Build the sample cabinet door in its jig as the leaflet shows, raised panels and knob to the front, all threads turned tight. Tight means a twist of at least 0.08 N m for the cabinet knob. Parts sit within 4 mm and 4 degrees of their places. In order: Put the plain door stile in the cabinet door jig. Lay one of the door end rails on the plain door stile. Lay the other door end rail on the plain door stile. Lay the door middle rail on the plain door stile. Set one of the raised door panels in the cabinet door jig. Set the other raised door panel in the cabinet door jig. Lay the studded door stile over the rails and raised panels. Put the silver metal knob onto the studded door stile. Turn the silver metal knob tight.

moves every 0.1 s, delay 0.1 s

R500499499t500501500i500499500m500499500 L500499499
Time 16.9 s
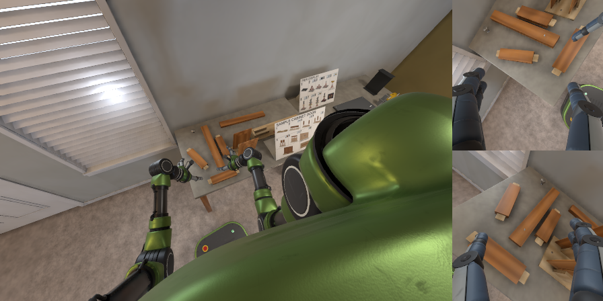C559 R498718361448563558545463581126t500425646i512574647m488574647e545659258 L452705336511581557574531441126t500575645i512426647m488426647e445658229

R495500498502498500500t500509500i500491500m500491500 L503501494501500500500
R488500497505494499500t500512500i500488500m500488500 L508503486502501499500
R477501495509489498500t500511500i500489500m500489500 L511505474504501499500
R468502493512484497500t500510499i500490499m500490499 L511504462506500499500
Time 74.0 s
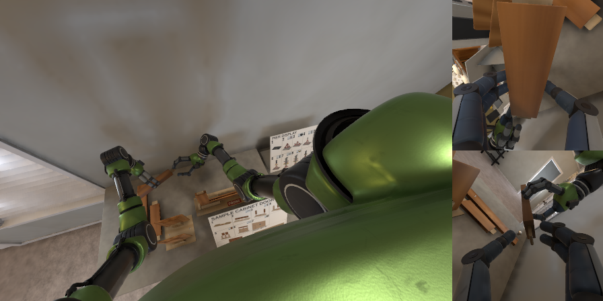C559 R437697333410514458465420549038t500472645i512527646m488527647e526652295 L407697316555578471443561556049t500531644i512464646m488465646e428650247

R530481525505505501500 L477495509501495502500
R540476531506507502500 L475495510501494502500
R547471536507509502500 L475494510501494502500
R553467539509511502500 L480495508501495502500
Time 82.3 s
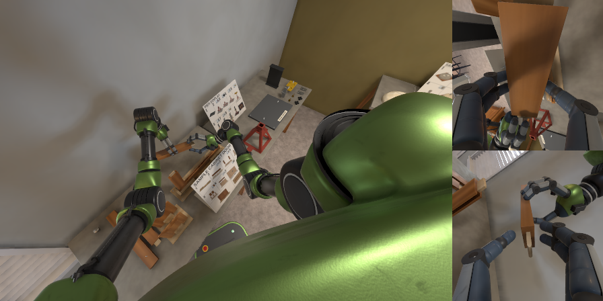C559 R452682362402501483493408539037t500473645i512527646m488526647e534653296 L431678353533589468456544578050t500532644i512465646m488466646e436635273

R490499497t500505500i500495500m500495500
R495499498t500505500i500495500m500495500
Rt500505500i500495500m500495500
Rt500505500i500495500m500495500
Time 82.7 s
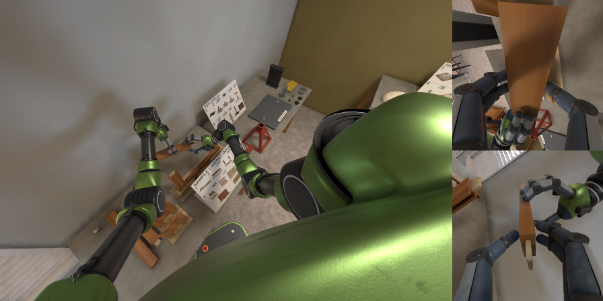C559 R448682361401501483493408539023t500480645i512520646m488519647e532653297 L431678353533589468456544578050t500532644i512465646m488466646e436635273

Rt500505500i500495500m500495500
Rt500505500i500495500m500495500
Rt500499500i500498500m500500499
Rt500512495i500491497m500490496
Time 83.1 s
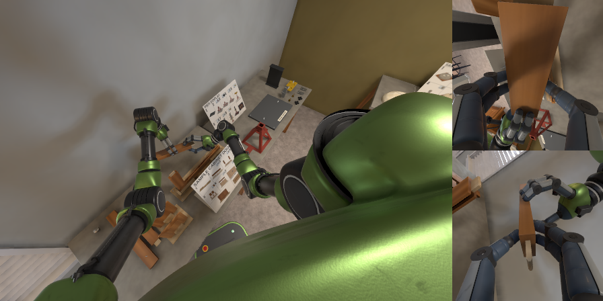C559 R448682361401501483493408539016t500483646i512516647m488516647e532653297 L431678353533589468456544578050t500532644i512465646m488466646e436635273

Rt500525487i500482492m500481491
Rt500533480i500475487m500474487 Lt500476494i500519496m500525493
Rt500531481i500475487 Lt500492499i500507499m500509499
Rt500530482m500474487 Lt500501500i500499500m500499500
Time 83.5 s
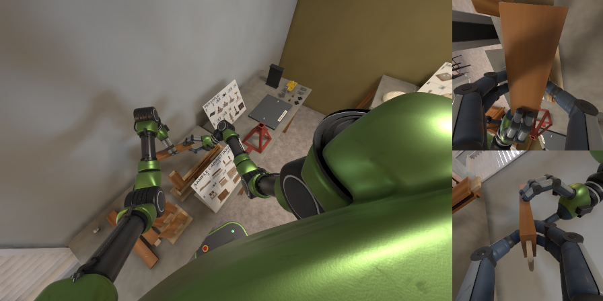C559 R448682361401501483493408539012t500486644i512515646m488515646e532653297 L431678353533589468456544578050t500533645i512465646m488466646e436635273

Lt500502500i500498500m500498500
Ri500474487 Lt500502500i500497500m500497500
Lt500503500i500496500m500496500
Lt500513500i500488500m500488500
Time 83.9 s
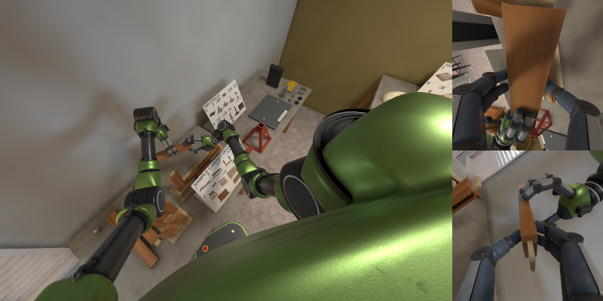C559 R448682361401501483493408539012t500486644i512515646m488515646e532653297 L431678353533589468456544578057t500536645i512462646m488462647e436635273

Li500490500m500490500
Lt500509500i500494500m500493500
L500499499m500498500
hold
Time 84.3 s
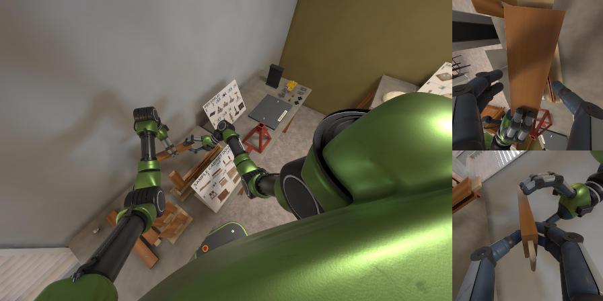C559 R448682361401501483492408539012t500486644i512515646m488515646e532653297 L431678354533589468456544578077t500548645i512453646m488453647e436635273

hold
L500498499i500500501
L499491501
L496483504500499500500
Rt500529484 L488476504499498501500
R500499499499501500500 L478473501498495501500t500499501
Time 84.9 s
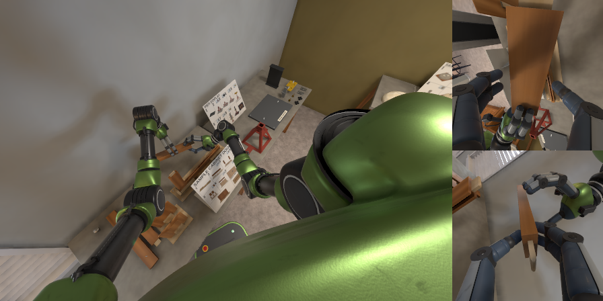C559 R448682361401501483492408539012t500486644i512515646m488515646e532653297 L430675355533589468455544578078t500548645i512453647m488453647e435633275

R501499501496504499500 L464474492497492501500t500494500i500504500m500504500
R503500503492508498500 L452477482495488501500t500498500i500502500m500502500
R505501506486512496500 L444485469493483502500t500492500i500505500m500506500
R507502508482516495500 L443495459491480503500t500502500i500500499m500500499
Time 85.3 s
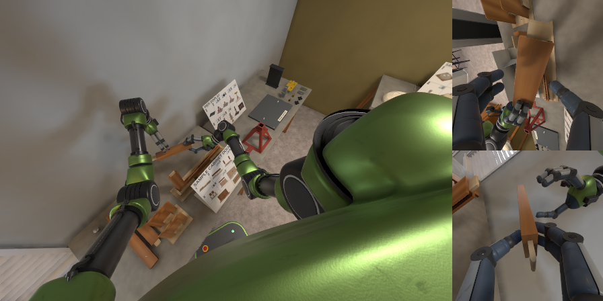C559 R449682362401502488493411544012t500486644i512515646m488515646e533653295 L417666352535588468447547570072t500545645i512455647m488455647e428631275

R510502510476521493500 L450509449489477503500i500499500m500499500
R512503512472525492500 L458520443487476503500t500504500i500498500
R514503515469527492500 L470534440486474504500
R514504516468528492500 L478543441486473505500
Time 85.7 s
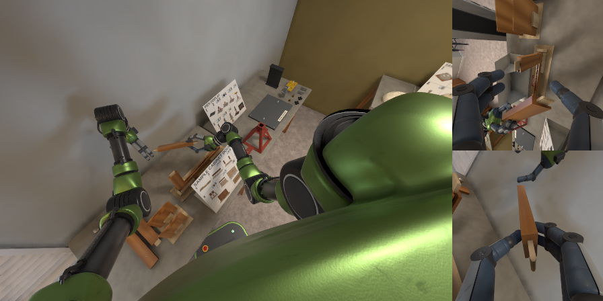C559 R452683366401509509499424565012t500486644i512515646m488515646e535655291 L402669338540586468431552550073t500546645i512455647m488455647e424635269

R515504517467529491500 L484551444487473507500
R514503517466530491500 L486556448489472509500
R514503518466530491500 L486559451490472511500
R514503517466530492500 L485561452491472512500
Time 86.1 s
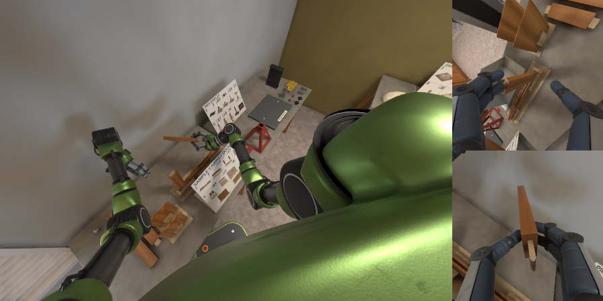C559 R456685373410528535519454587012t500486644i512515646m488515646e537656287 L395685319545584469416551517074t500546646i512455647m488455647e424644257

R514502517466530492500 L483560452492472513500
R514502517466531492500 L483559451493472513500
R515502517467531492500 L484558449493471513500
R515502517467531493500t500528484i500473486m500473487 L486556448493471514500
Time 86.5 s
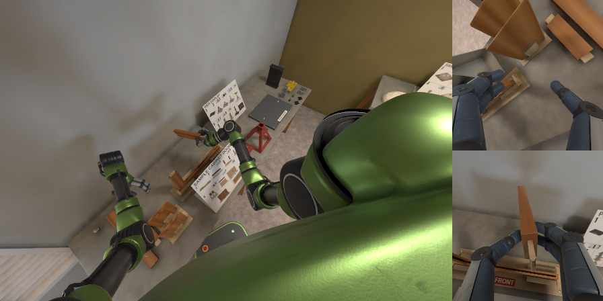C559 R462687381433557547552491585012t500486644i512515646m488515646e537656288 L389709300542588477410537477074t500546646i512455647m488455647e428652243

R516502517467531493500 L489556446493471514500
R515501517467531493500 L492554446494472515500
R516501516467532493500 L496553448494473515500
R515500516468532493500 L498550453495475515500
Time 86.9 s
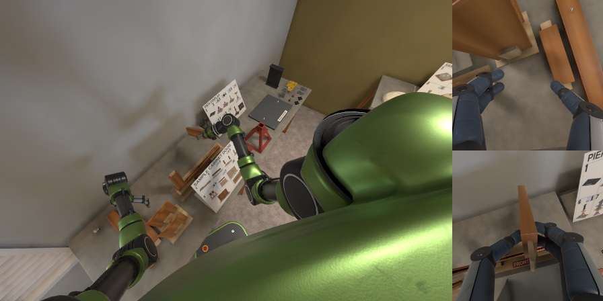C559 R467689386453578542576512563012t500486644i512515646m488515646e535655292 L385726285536592482417522448074t500546646i512455647m488455647e430655235

R516500515468532494500 L499543460496478514500
R515499515468533494500 L500536467497482513500
R516500515469533494500 L501528474498486511500
R516500515469533493500 L501521480499490508500
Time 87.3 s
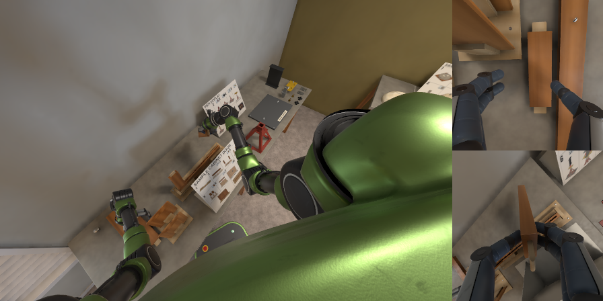C559 R474690392475595519596522517012t500486644i512515646m488515646e532650304 L383743269523596486434505425074t500546646i512455647m488455647e434657228

R516501514470533493500 L501512488499494505500
R516502513470533493500
R516503511472532494500
R515503510475530494500
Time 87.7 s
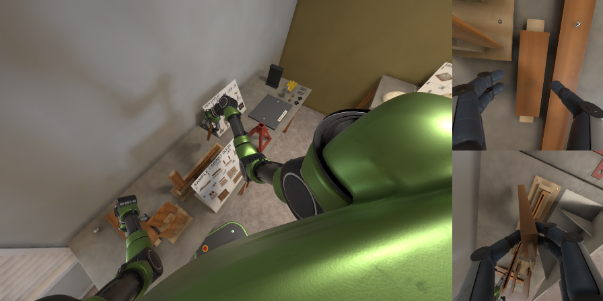C559 R479690396484599494596514477012t500486644i512515646m488515646e530645313 L384748265518597487440500420074t500546646i512455647m488455647e435657227

R513505508480525495500
R510507505485519496500
R506512502491512498500
R503513501496507499500
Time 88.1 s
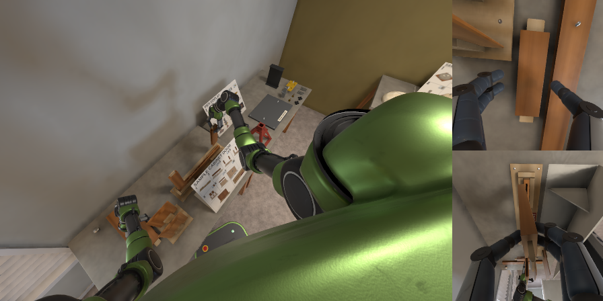C559 R483693399485595471583497445012t500486644i512515646m488515646e529639322 L384748265518597486440500420074t500546646i512455647m488455647e435657226

R502510499
hold
R501501499t500528485i500473485
hold
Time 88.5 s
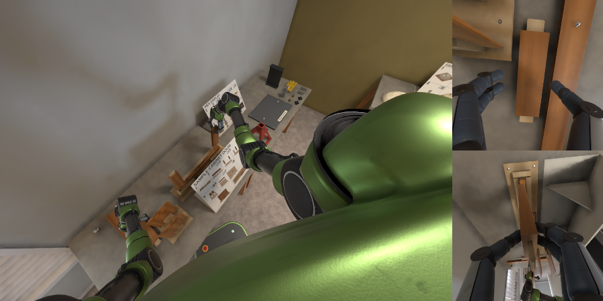C559 R484696399484594470581495441012t500486644i512515646m488515646e529639322 L384748265518597486440500420074t500546646i512455647m488455647e435657226

R500499499
hold
R501501498
R503504497
R504506496
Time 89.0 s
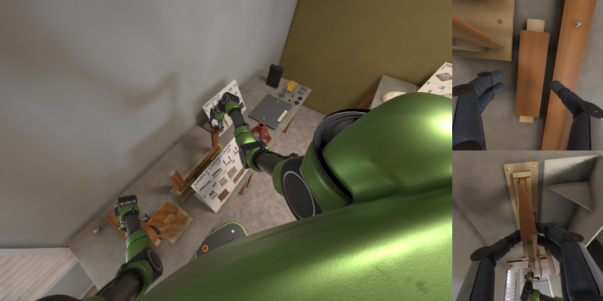C559 R484697399484594470581495441012t500486644i512515646m488515646e529639322 L384748265518597486440500420074t500546646i512455647m488455647e435657226

R504506496
R502505497
R501504498
R501505498
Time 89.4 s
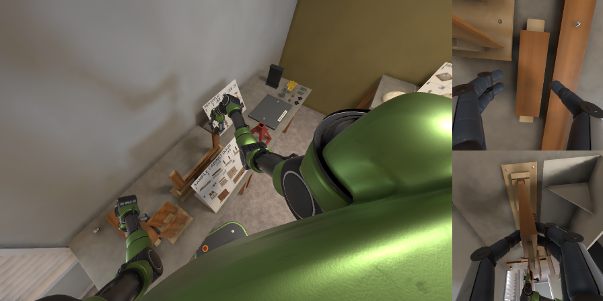C559 R485699399484594470581495441012t500486644i512515646m488515646e530639321 L384748265518597486440500420074t500546646i512455647m488455647e435657227

R500506498
R501509498
R500511499
R499511501499500499500
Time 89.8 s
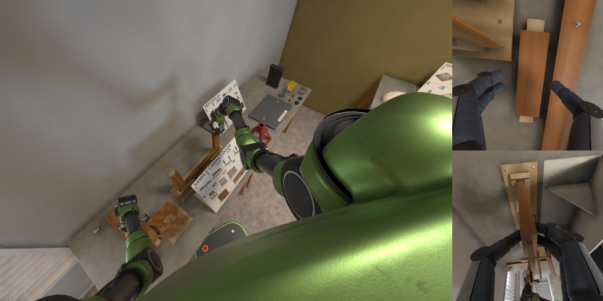C559 R485702398484594470581495441012t500486644i512515646m488515646e530639321 L384748265518597486440500420074t500546646i512455647m488455647e435657227

R496509502498500498500
R495507502498499497500
R496505502499499497500
R498503501
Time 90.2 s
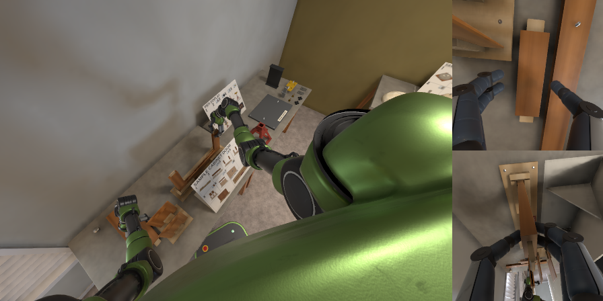C559 R484706399486594468581492442012t500486644i512515646m488515646e528636325 L384748265518597486440500420074t500546646i512455647m488455647e435657226

R500501500500500499500
hold
hold
hold
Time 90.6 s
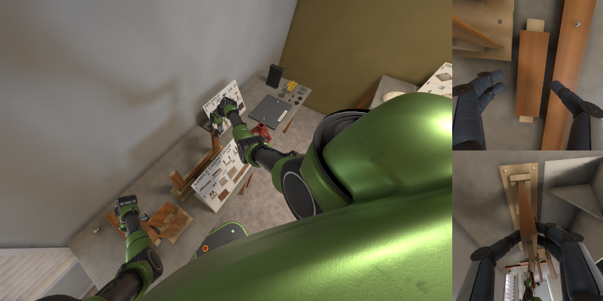C559 R483706400487594468581491442012t500486644i512515646m488515646e528635326 L384748265518597486440500420074t500546646i512455647m488455647e435657227

Rt500521490i500478489m500479491 L500506500
R500499499t500507497i500492497m500493497 L500513500
R501493498t500499500i500501500m500501500 L500519499
R501485498t500498500i500502500m500502500 L500520499
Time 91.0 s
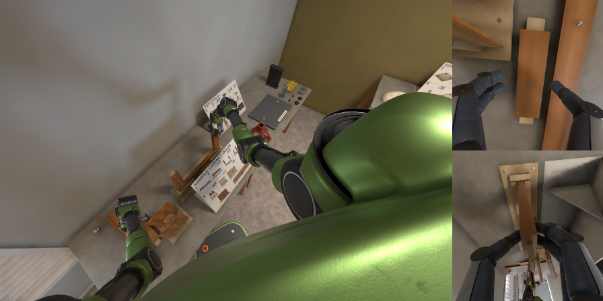C559 R483706400487594468581491442013t500485644i512515646m488515646e527635326 L383750266518597486440500420074t500546646i512455647m488455647e434657228

R501475499t500498500i500503500m500503500 L500519499
R501468499t500497500i500504500m500504500 L500517499t500496500i500504500m500504500
R500465498t500491500i500508500m500508500 L500515499t500495500i500505500m500505500
R500466498t500492501 L501512499t500495500
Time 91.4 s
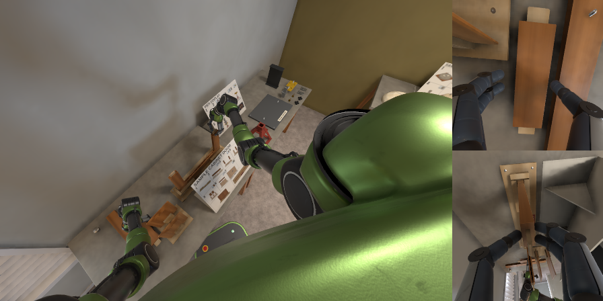C559 R484698400487594468581491442021t500481644i512519646m488519646e528637324 L383757265518597486440500420071t500544646i512456647m488456647e430656232

R500471498t500494501 Lt500500499i500505500m500505500
R500478499t500497501 L501503499t500501500i500505500m500505500
R501486499 Li500505500m500505500
Ri500501500 Li500505500m500505500
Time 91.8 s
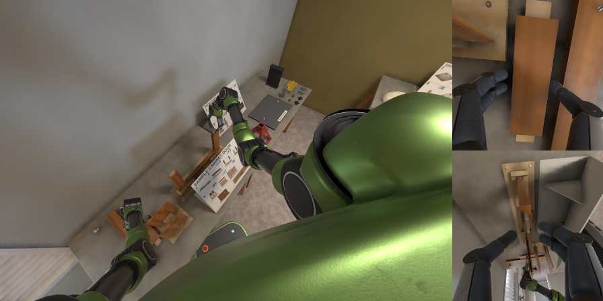C559 R483689400488594468581491442034t500474645i512525646m488525646e528637324 L383760265518597486440500420065t500543645i512462647m488460647e429655233

Li500505500m500505500
Li500505500m500505500
Li500505500m500505500
Li500505500m500505500
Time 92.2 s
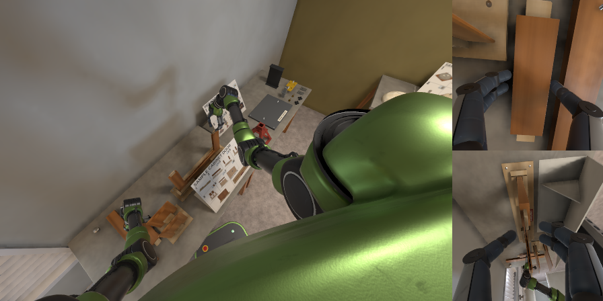C559 R483688400488594468581491442035t500473646i512526646m488526646e528637324 L383760265518597487440501420061t500543645i512468647m488462647e429655233

Li500505500m500500501
Li500506500m500499500
Lt500494500i500505499m500504500
L500499498t500479496i500514496m500515497
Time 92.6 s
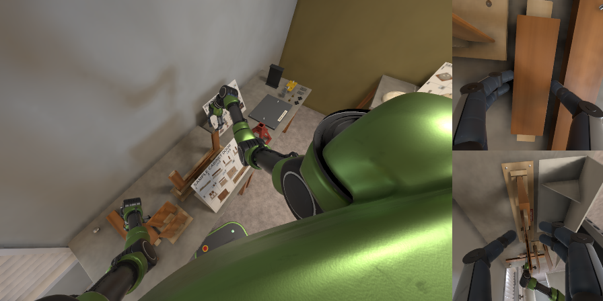C559 R483688400488594468581491442035t500473646i512526646m488526646e528637324 L383760266518597487440501420059t500544646i512471647m488463647e429655233

L500498498t500466491i500523492m500526494
L500497499t500465489i500528489m500526493
Lt500465489i500534487m500525493
Li500535487
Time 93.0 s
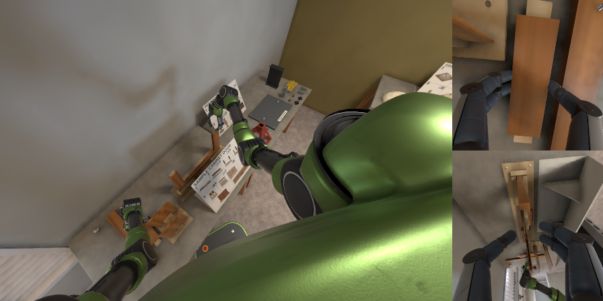C559 R484688400488594468581491442035t500473646i512526646m488526646e528637324 L383759265518597487440500420050t500538644i512470647m488470645e430655233

L501499499
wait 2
L501491499
L500483499
L499475501499503500500
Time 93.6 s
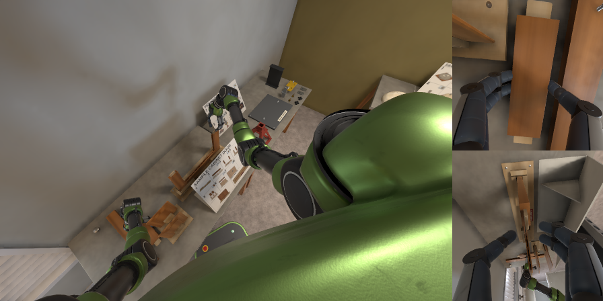C559 R484688400488594468581491442035t500473646i512526646m488526646e528637324 L383759265518597486440500420050t500538644i512471647m488471646e430655232

L497472505498507500500
L495470512495515499500
L492469520492523498500
L491466531489530498500
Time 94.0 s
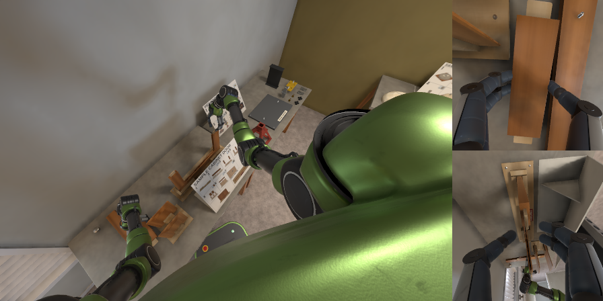C559 R484688400488594468581491442035t500473646i512526646m488526646e528637324 L383750267517597483434498425050t500538644i512471647m488471646e433656230

L493463541487534499500
L500460551487536500500
R499498498t500498500i500501500m500501500 L507458558488536502500
R494494495499498499500 L516458562490535504500
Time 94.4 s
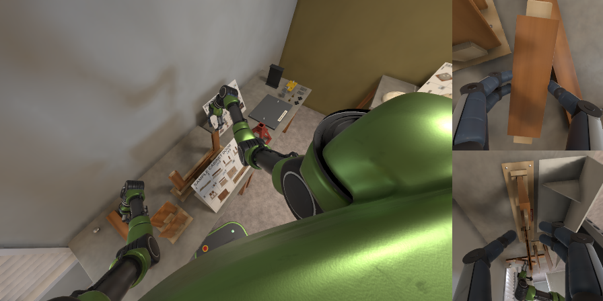C559 R484688400488594468581491442035t500473646i512526646m488526646e528637324 L380736282506592462408490461050t500538644i512471647m488471646e433653241

R486489491498496497500t500499500 L521458564492534506500
R476483486498493494500m500501500 L525459564492534508500
R467479482498491492500 L526459563492534510500
R457475477498489490500 L526458561491535513500
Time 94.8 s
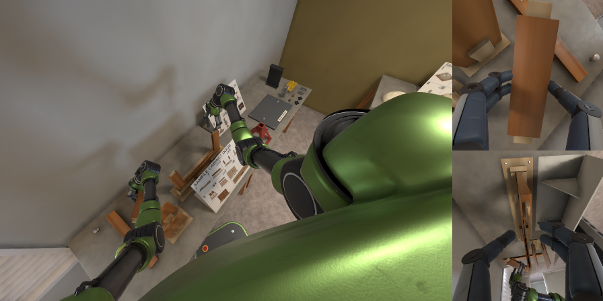C559 R479685397492594466583487446038t500472646i512527646m488526646e525635324 L385723301485588454402482498050t500538644i512471647m488471646e436651248

R449473473499488489500 L526457560491536515500
R442472468500486489500 L527457559490536517500
R439473464501486488500 L529457558489536517500
R438472461502486488500 L535460555488534517500
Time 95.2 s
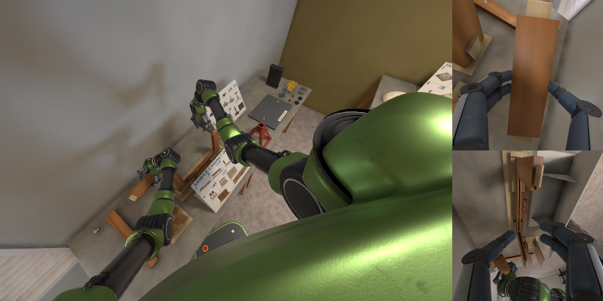C559 R461675388511593465588475460038t500472646i512527646m488527646e510629324 L395707325447575460418467546050t500538644i512471647m488471646e446648257

R437470461503486489500 L541462552487533517500
R438469461503486489500 L549467547487532517500
R440469461503487490500 L555470542486531517500
R446473459504487490500 L560476532486529517500
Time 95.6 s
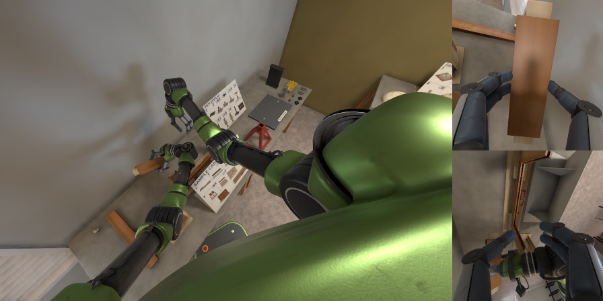C559 R440666375529591471589463474038t500472646i512527646m488527646e493620321 L409694344421556476450464579050t500538644i512471647m488471646e454645261

R452477457504488491500 L561480524486528517500
R463484458503489492500 L555486515487524516500
R472490461502490493500 L548490508488520515500
R482496467502492495500 L537492504491515512500
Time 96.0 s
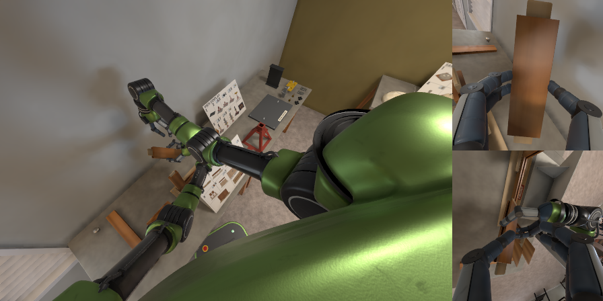C559 R424658361543588480588454485038t500472646i512527646m488527646e481614315 L429687353407536496485472595050t500538644i512471647m488471646e462645259

R488498475501494496500 L527495501494511510500
R494499485501497498500 L516497500497507506500
hold
R500499497
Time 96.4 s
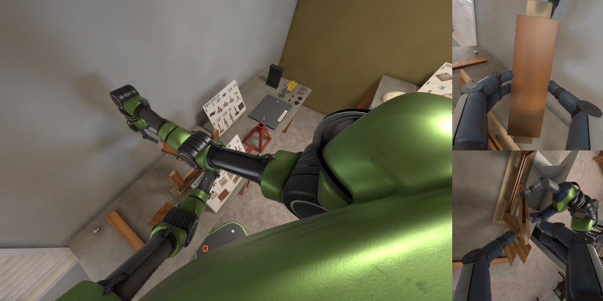C559 R420658354548586484586450490038t500472646i512527646m488527646e478614311 L437685355403525506500478598050t500538644i512471647m488471646e464646257

hold
hold
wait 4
R505505500500501499500
R508512501499502499500
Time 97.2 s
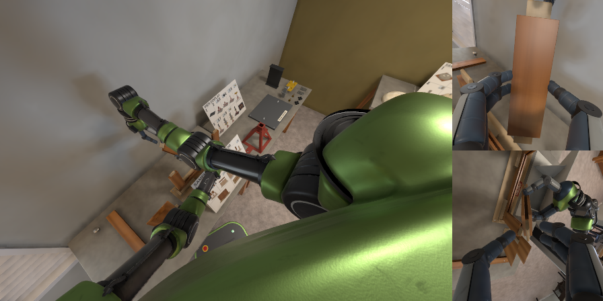C559 R420658354548586484586450490038t500472646i512527646m488527646e478614311 L438685355403525506500478598050t500538644i512471647m488471646e464646257

R511517501499502499500
R511519499499502499500
R511519497
R511518496t500504500i500496500m500496500
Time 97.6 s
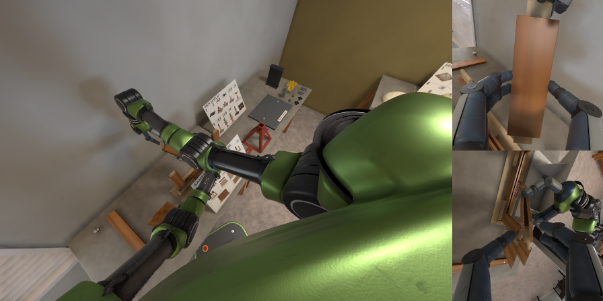C559 R423664354549585482585449489038t500472646i512527646m488527646e481617311 L438685355403525506500478598050t500538644i512471647m488471646e464646257

R510516495t500505500i500495500m500495500
R509514495t500505500
R506509496t500505500i500495500m500495500
R504504498t500505500i500495500m500495500
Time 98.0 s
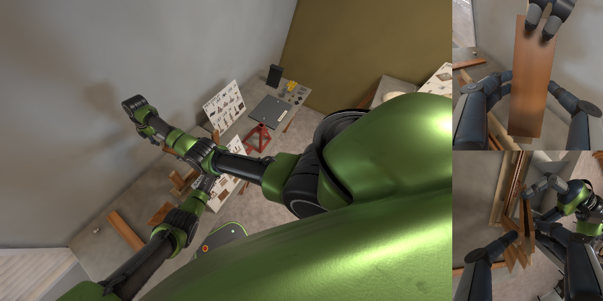C559 R426669353549585482585449488029t500477646i512522646m488523646e484621309 L438685355403525506500478598050t500538644i512471647m488471646e464646257

Rt500505500m500495500
Rt500505500i500495500m500495500
Rt500505500i500495500m500495500
Rt500505500i500495500m500495500
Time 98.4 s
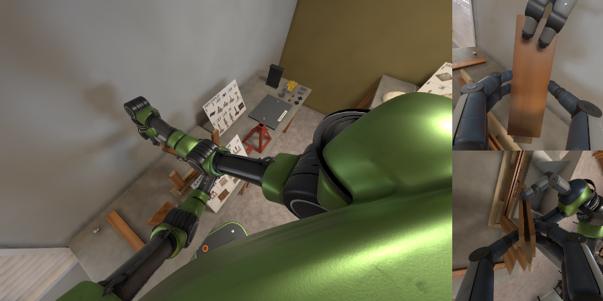C559 R427670353549585482585449488019t500482646i512518646m488518646e484622309 L438685355403525506500478598050t500538644i512471647m488471646e464646257

Rt500501500i500499500m500499500
Rt500513494i500491496m500491496
Rt500525486i500481491m500481491
Rt500533479i500474487m500474487 Lt500474494i500527491m500519495
Rt500531482i500475488 Lt500491499i500510498m500507499
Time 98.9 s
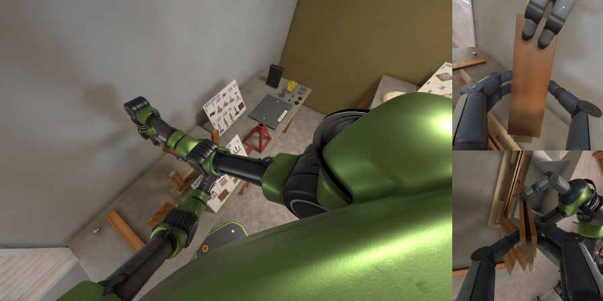C559 R427670353549585482585449488013t500485645i512515646m488515646e484622309 L438685355403525506500478598050t500538644i512471647m488471646e464646257

L501499499t500501500i500499500m500499500
Ri500474488 Lt500502500i500498500m500498500
Lt500502500i500497500m500497500
Lt500503500i500496500m500496500
Lt500512500i500483499m500484500
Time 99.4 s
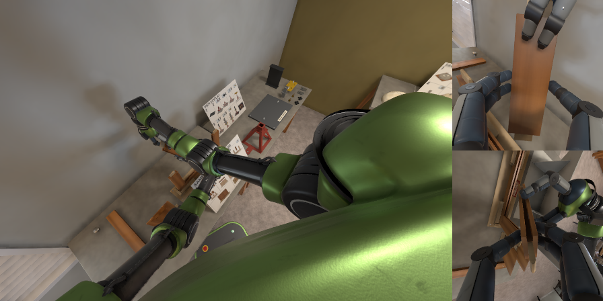C559 R427670353549585482585449489012t500486644i512515646m488515646e484622309 L438685355403525506500478598056t500541645i512468647m488467646e464646257

Lt500510500i500485499m500486500
Lt500505500
Lt500499501i500496500m500496500
hold
